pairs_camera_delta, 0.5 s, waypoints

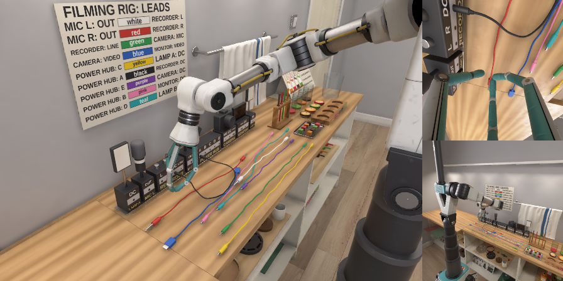R -112 141 851, -23 94 25, 60 33 -73, 14, tips 0 -26 199, 6 3 200, -6 4 200. Base. Camera 600, 0 -89 -46

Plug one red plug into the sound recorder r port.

position x=-34 y=+50 z=-47 rotation rx=+1.7 ry=-16.0 rz=-11.5 grip=-1 thumb thumb_x=+0 thumb_y=+0 thumb_z=-1 index index_x=-1 index_y=+0 index_z=+0 middle middle_x=+1 middle_y=+0 middle_z=+0 | base forward=+0 left=+0 turn_left=+0.0
